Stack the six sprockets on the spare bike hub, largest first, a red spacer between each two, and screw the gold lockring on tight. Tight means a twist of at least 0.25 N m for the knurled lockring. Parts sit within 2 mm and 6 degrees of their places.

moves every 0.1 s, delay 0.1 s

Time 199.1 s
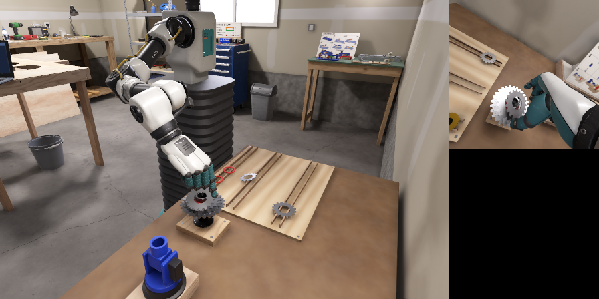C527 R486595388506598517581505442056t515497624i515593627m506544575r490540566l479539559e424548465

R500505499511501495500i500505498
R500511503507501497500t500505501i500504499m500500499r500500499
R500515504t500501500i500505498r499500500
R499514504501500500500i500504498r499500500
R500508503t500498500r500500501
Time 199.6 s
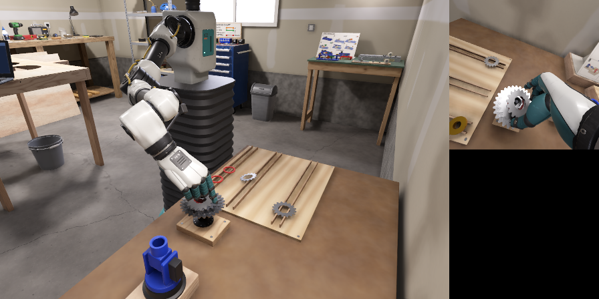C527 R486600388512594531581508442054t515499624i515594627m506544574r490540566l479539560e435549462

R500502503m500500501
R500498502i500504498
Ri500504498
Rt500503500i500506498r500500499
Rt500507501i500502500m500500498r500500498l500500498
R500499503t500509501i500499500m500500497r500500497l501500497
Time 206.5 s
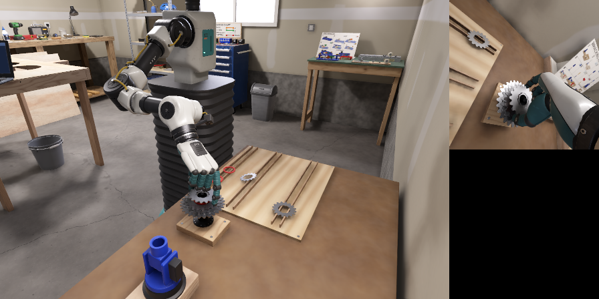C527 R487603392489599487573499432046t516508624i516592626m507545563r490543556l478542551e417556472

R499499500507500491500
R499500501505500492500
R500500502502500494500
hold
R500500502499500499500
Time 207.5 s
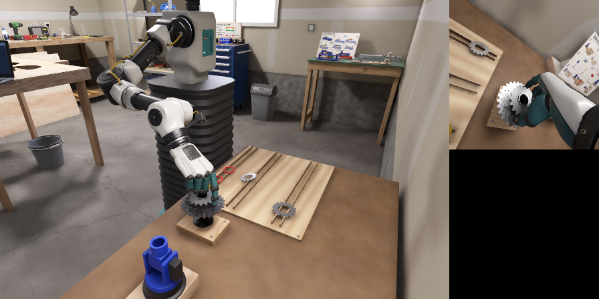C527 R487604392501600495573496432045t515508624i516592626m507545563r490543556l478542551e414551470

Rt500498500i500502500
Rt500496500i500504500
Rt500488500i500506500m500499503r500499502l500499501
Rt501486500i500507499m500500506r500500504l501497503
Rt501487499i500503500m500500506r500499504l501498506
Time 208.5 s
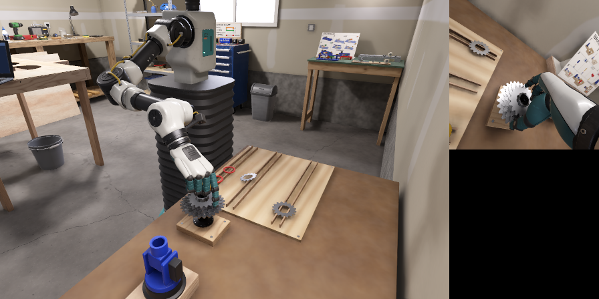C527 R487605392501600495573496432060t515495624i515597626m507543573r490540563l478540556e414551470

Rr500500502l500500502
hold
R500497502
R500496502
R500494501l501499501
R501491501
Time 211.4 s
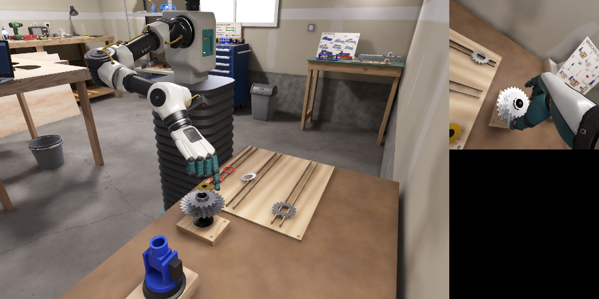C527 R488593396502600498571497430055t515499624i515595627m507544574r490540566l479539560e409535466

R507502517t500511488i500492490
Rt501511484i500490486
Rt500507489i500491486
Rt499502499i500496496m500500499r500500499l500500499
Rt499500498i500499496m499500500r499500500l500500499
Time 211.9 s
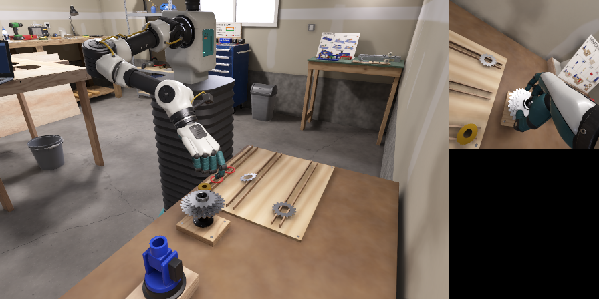C527 R491594402503600501570498428032t516515609i516580612m507544574r490540566l479539560e408529465

R500498503t500503499i500498500m500500499r500500499
R504501510500501500500t500499500i500501500m500500501r500500501
R510505521500503500500t500503499i500497499m500500499r500500499
R515509535500506499500t500499499i500501499m500500501r500500501l500500501
R516513545500508498500t500504498i500497499m500500499r500500499l500500499
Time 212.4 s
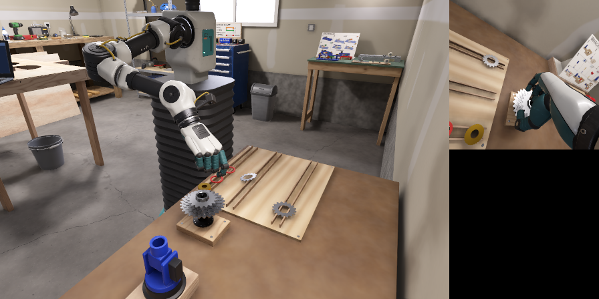C527 R493596406503600501568499427029t515516609i516578611m506544574r490540566l479539559e407531466

R516516553501509496500t501506499i501495499m500500497r500500497l501500497
R516518556503511494500t501507498i501493498r500500497
R515519556504512492500t501505499m500500497r500500497l501501497
R514521556505514490500t500497499i500503498m500500503r500500502l500500502
R511523554505515489500t500493500i500507499r500500502
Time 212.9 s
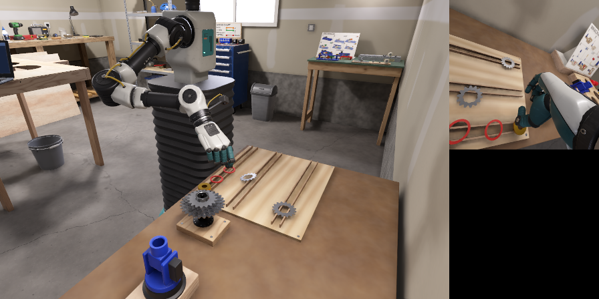C527 R501604431512599503554496416020t516523607i517572609m506544570r490540563l479539556e405554478

R509523552506516489500i499506499l500500503
R506523546507516489500r500500502
R504523541507516488500l500500501
R501521532506514489500
R500518526505512490500
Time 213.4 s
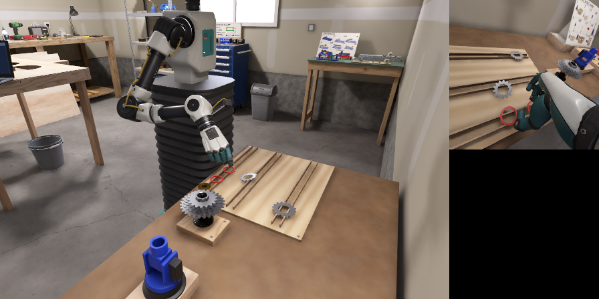C527 R504616454532594507529497404030t516516607i516578608m506544574r490540566l479539559e410583508

R499513518504510492500
R499511513504508494500
R500506508503505497500
hold
R501500501
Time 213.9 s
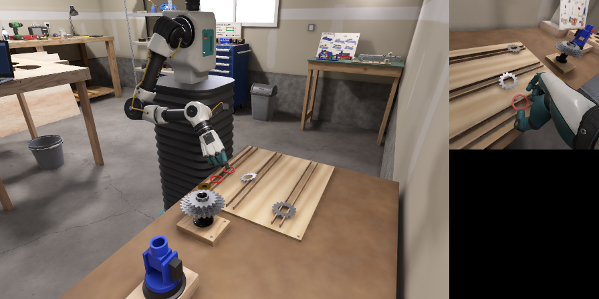C527 R504621461543590507515501401030t516516607i516578608m506544574r490540566l479539560e411588524

hold
hold
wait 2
R502499500
R502499499
hold
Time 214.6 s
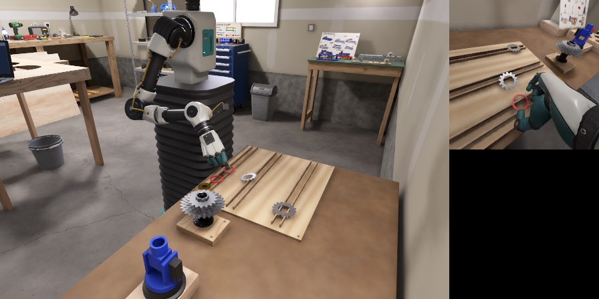C527 R504621461543590507515501401030t516516607i516578608m506544574r490540566l479539560e412588524

hold
hold
R502503501499503499500
R503507501499505499500
R504510501500506500500
R504510501500504500500
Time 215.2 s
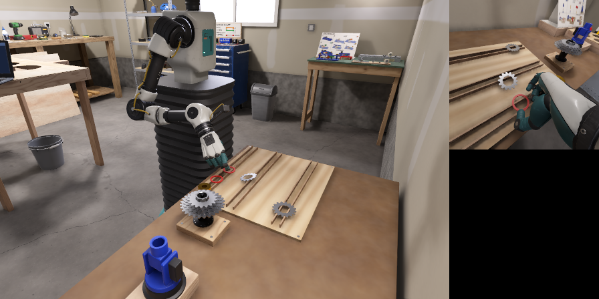C527 R505623460544590505512500401030t516516607i516578608m506544574r490540566l479539560e414589527

R504509501500503500500
R503508501
hold
hold
hold
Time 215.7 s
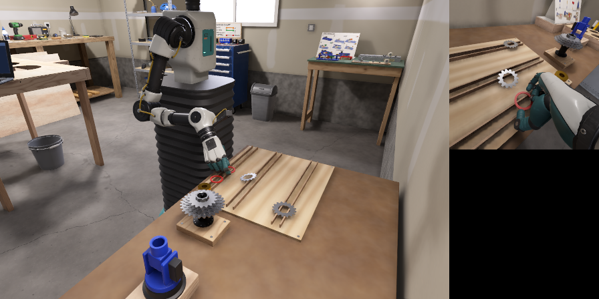C527 R506627460544590504508500400030t516516607i516578608m506544574r490540566l479539560e418592531

Rt500505499i500495500
hold
Ri501495500
Rt501503500i501495500
Rt500499500i500499499
R501500500t500502500i500497499m500500498r500501498l500500499
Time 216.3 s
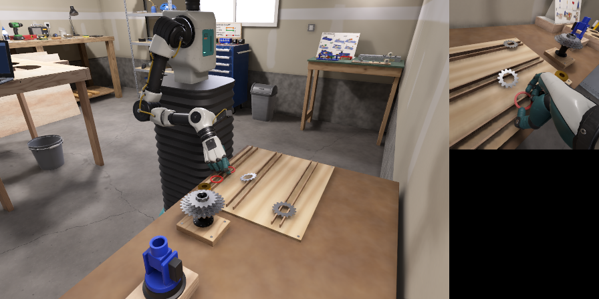C527 R506627460544590504508500400024t517520607i517573608m506544574r490540566l479539560e418591531

Rt500505499i501495498m500500497r500500497l501500497
R502500501m500500497
R502501501i501494499m500500497r500500497
Rm500500497r500500497l501500497
Rm500500497
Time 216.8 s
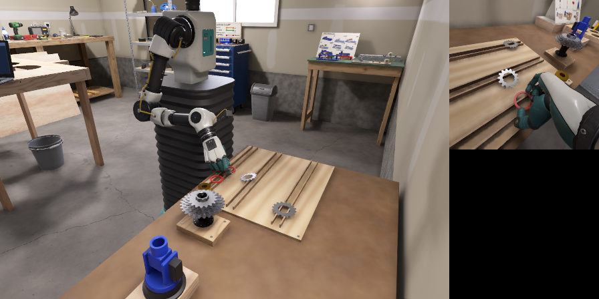C527 R506627460544590503508500400024t517519607i517573607m506544570r490540563l479539557e418592531

Rm500500497r500500497
Rm500500497r500500497l500500498
R501500501
Rm500500497r499501498l500501498
hold
hold
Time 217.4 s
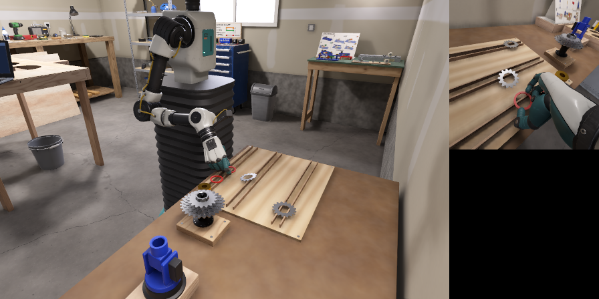C527 R506627460544590503508500400024t517519607i517573608m506544564r490540558l479540552e418592531

Rm500501498r500501499l500501499
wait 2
R501498500r500501499l500501499
R501497500
R501494500
R501492501t500506498r499502499
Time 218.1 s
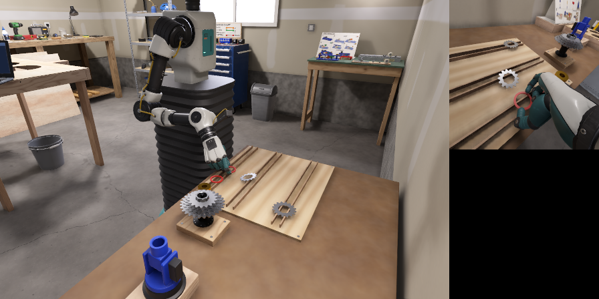C527 R506627460544590504508500400024t517519607i517573608m506545563r490542556l478542551e418592531

R501488501
R501487501
R501485500
R500487500
R501490500
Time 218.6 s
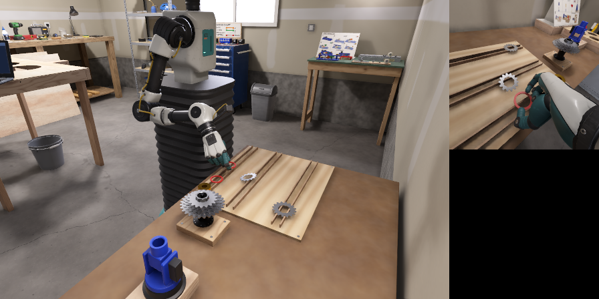C527 R506622460544590504508500400024t517520607i517573608m506545563r490543556l478542551e418591529

hold
hold
R501499501
hold
R499496496
R497492487500501501500
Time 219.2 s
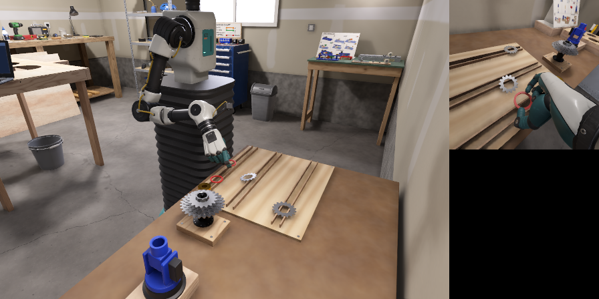C527 R506620460544590504508500400024t517520607i517573608m506545563r490543556l478542551e417591529

R494485476500502502500
R492479466499504502500
R491474460499505502500
R490471457499505503500
R489470456499505503500
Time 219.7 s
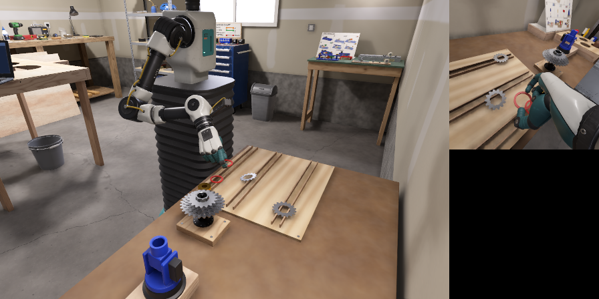C527 R502612446542591501503500400024t517520607i517573608m506545563r490543556l478542551e411584510

R488471455499505503500
R488473454499506503500
R489475453499506503500
R488478451499505503500
R487482450499505503500
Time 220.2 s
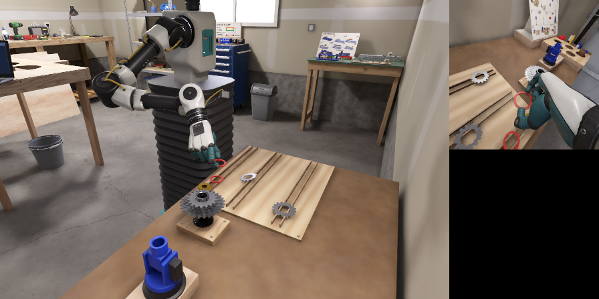C527 R496600423538593496494499400024t517520607i517573608m506545563r490543556l478542551e403557481

R487487449499505502500
R488495450499505502500
R488502453499504502500
R490509461499503502500
R492513470499502501500
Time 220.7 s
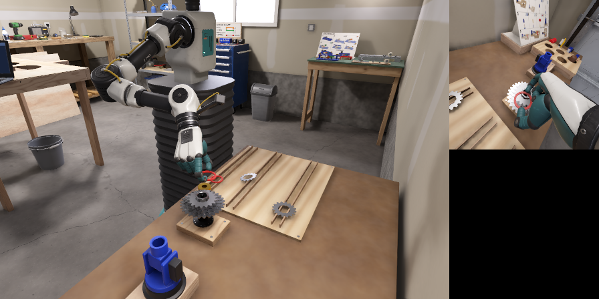C527 R489598397534594493486498401024t517520607i517573608m506545563r490543556l478542551e410552473

R495514478
R497511487
hold
R500501500
hold
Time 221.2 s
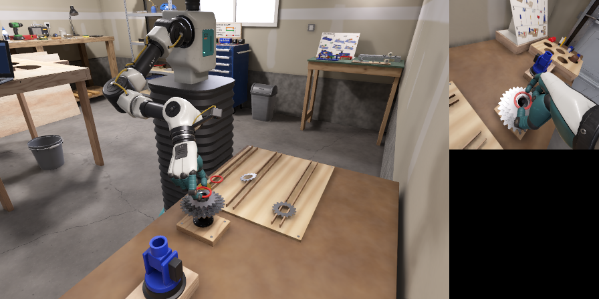C527 R487602391534594492485497401024t517520607i517573608m506545563r490543556l478542551e415559475

hold
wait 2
R500497501
R499497501
hold
Rt499505498
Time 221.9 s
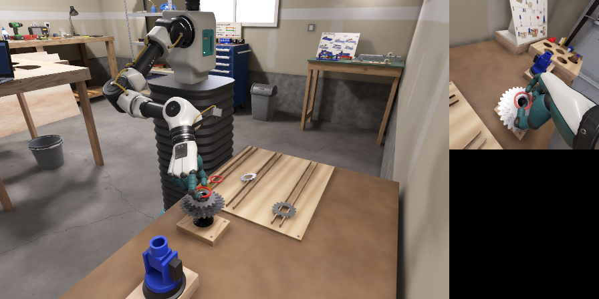C527 R487602391534594492485497401024t517520607i517573608m506545563r490543556l478542551e415559475

hold
hold
R500500502498500501500
R501502502496500502500t499503499i501496499
R501504502t499502499i500497499m500500502r500499501l500499501
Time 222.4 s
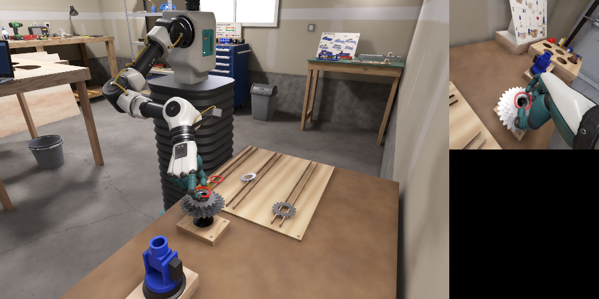C527 R487603391532594490485494401024t516520607i517573608m506545563r490543556l478542551e415560476

R501504501m500499503r500499503l501499502
R500503501m500499504l501499503
R500502501r500499503
R499500501
R498499501
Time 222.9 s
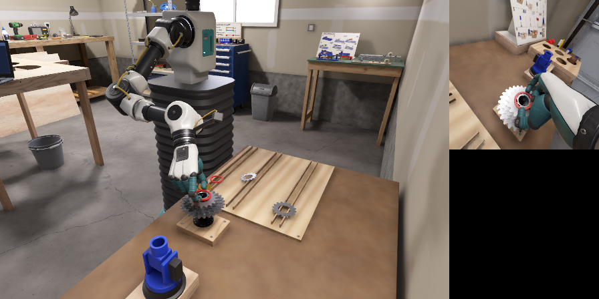C527 R487605391532594489485493401024t516520607i516573608m506544567r490542559l479541554e416563477

R497498502
hold
R498499501499500496500
R499500501499500492500
R499501501498500490500
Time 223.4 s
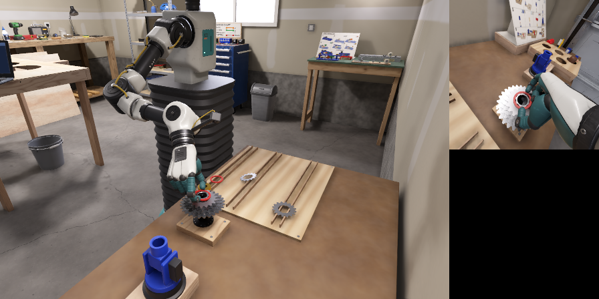C527 R486605391535593488485493401023t516520606i516573608m506544567r490541560l479541554e414561477

R499500501499500491500
R500501501499500494500
R501500501
R501501501
R501500501
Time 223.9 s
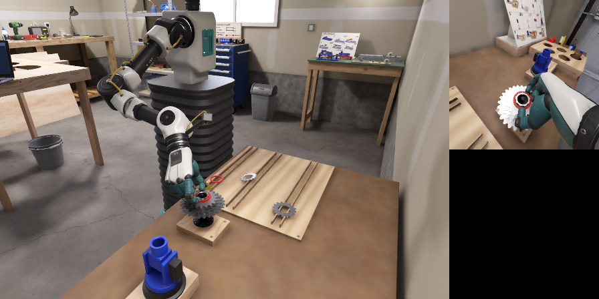C527 R487606391544589487484493401023t516520606i516573608m506544567r490541560l479541554e409558477

hold
hold
Ri500498499m500500501l500500501
Rt500501500i500499500m500500501l500500501
Rt500499500i500501500m500500499l500500499
Rt498497500i499503500m500500499l500500499
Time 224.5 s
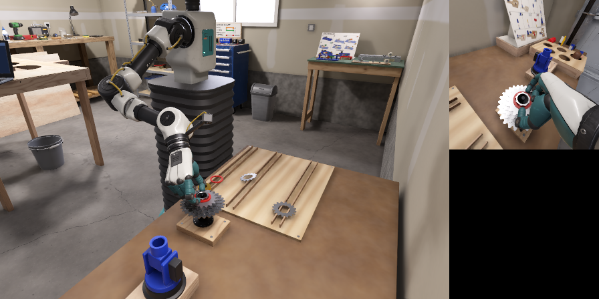C527 R487606391544589487484493401023t515520606i516573608m506544568r490541560l478541554e410559477

Rt498495501i499505500
Rt500496501m500500503r500500502l500500502
hold
Rt501498500m500500503
Rr500499501
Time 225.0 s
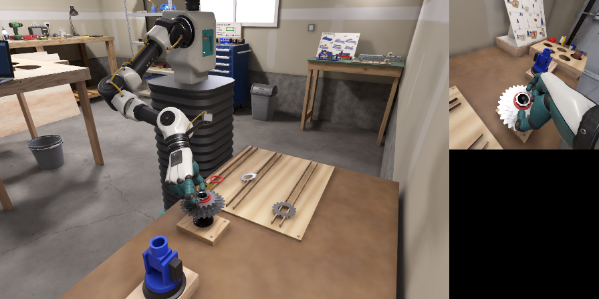C527 R487606391544589487484493401030t515516607i516578608m506544569r490541561l478540555e410559477

hold
Rt500499500l501499501
R501498501
R501496501
R500492501
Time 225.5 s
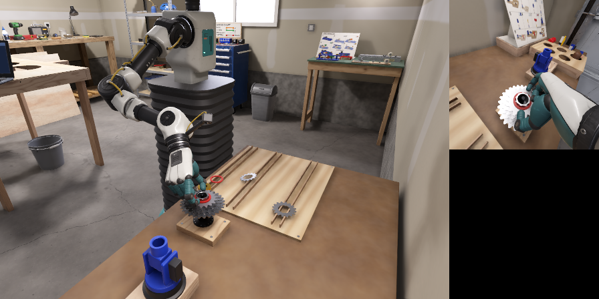C527 R487606391544589487484493401031t515515607i516578608m506544570r490540562l478540556e410559477

R500488501m500500501r500500501
R500484501t500501500m500500503r500500502l500500502
R500483502
R501487501i500500499m500500503r500500502
R500493501r500500502l501500501
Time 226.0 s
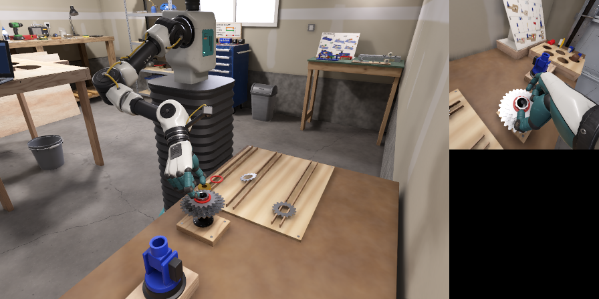C527 R487600391544589487484493401031t515515607i516578608m506544573r490540564l478539558e407552475

hold
Rl501500501
hold
Rt501500501i500501502
Rt502496508i499507510
Rt502487515i498517516
Rt499478515i499521514
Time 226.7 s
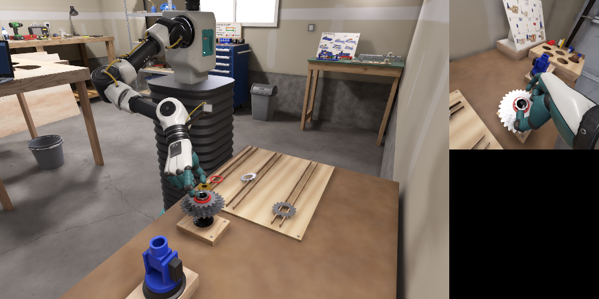C527 R487600391544589487484493401035t517513612i515583614m506544574r490540566l479539559e407550474

Rt498478508i501516507
Rt499486501
Rt499493499i501504499
hold
hold
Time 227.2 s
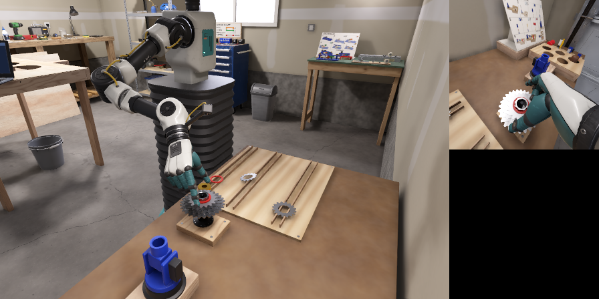C527 R487600391544589487484493401070t515488623i515603625m506544574r490540566l479539559e407550474

R511492503500499500500t500506501i500497501
R522487506500498500500t500509502i500489501
R538487509501495501500
R547494511501492502500t500506500i500497499
R555503513501488503500i500499500
R557512513501487503500t500503500
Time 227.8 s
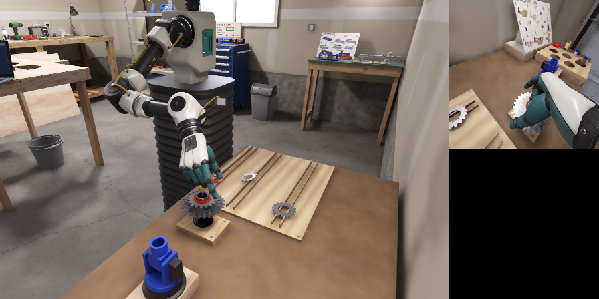C527 R499597393544589490490494401056t515497625i515593626m506544574r490540566l479539559e418563476

R556520513501487502500t500501500i500496500
R553526512501487502500t500505501i500492500m500500499r500500499l500500499
R549528512501487502500t500502500i499500500m500499500r501500500l500499500
R547529512501488501500i500503500m500500501r500500501
R542526511501490500500m500500501r500500501l500500501
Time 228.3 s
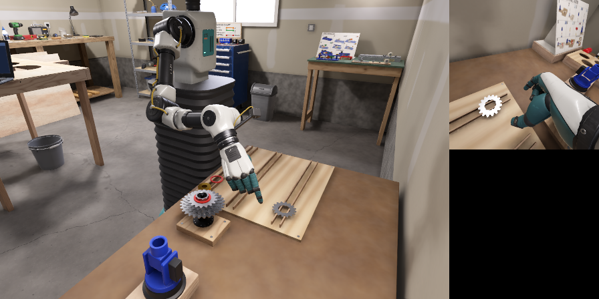C527 R525607399541591502512497401049t515502625i515588626m506544573r490540566l479539559e449578483

R537523510501492500500
R529517508500495500500
R523513507500497500500
R513506504
R505501502
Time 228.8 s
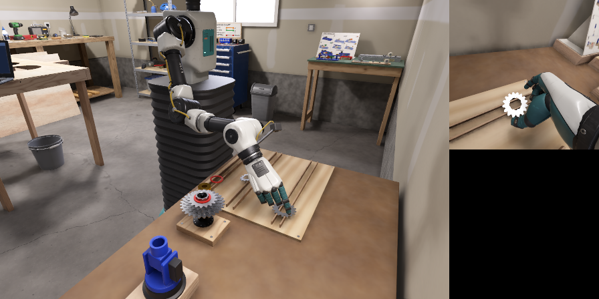C527 R542618403540591509525498403051t515502625i515592626m506544574r490540567l479539560e466578487

hold
hold
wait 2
R501506502
R502513503500501500500
R502516503
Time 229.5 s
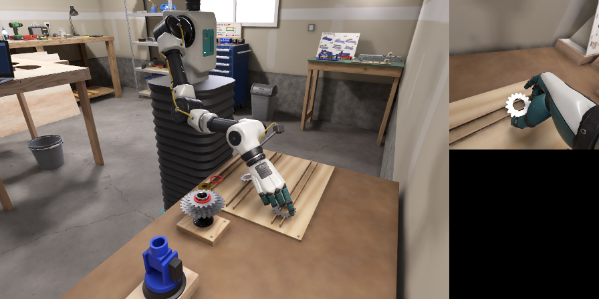C527 R543620404540591508525498403051t515502625i515592626m506544574r490540567l479539560e468578488

R502511502
R501505501
hold
hold
hold
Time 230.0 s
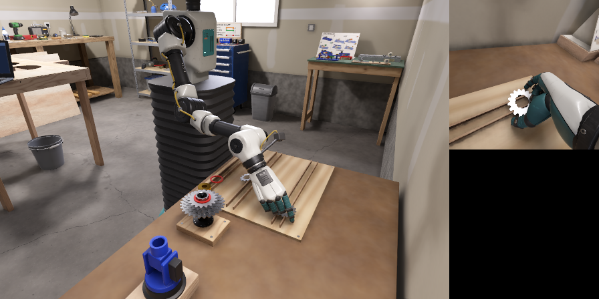C527 R544625404540591508524498403051t515502625i515592626m506544574r490540567l479539560e470578489

hold
Rt500504500i500496500
R499499502
Rt500504500i500496500
Rt500504500i500496500
Rt500504500i500496500
Rt499500500i499500500
Rt500504500i500496500m500500498r500500498l500500499
Rt500506500i500494500m500500497r500500497l501500497
Rm500500497
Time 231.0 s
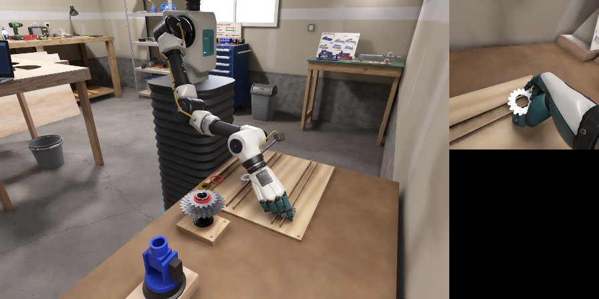C527 R544625404540591508524498403043t515507625i515586626m506544573r490540566l479539559e470579489

Rt500507500i500493500m500500497r500500497
Rm500500497r500500497l500500497
Rt501507500m500500497
Rm500500497r500500497
Rm500500497r500500497l500501498
hold
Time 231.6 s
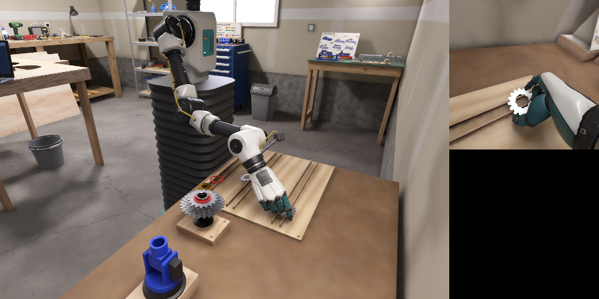C527 R544625404540591508524498403041t515508625i515585626m506544568r490540561l479539555e470579489

R499496501t500507500i501493500m500500497r500501498l500501498
R499495501
R499492501
R500490501m500501500r499501499l500501499
R500487501
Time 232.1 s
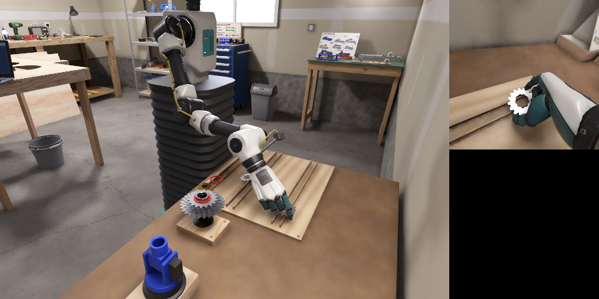C527 R544625404540591508524498403041t515508625i515585626m506544564r490541558l478540552e470579489

R500486501
R500485501
R500486502
R500489502
hold
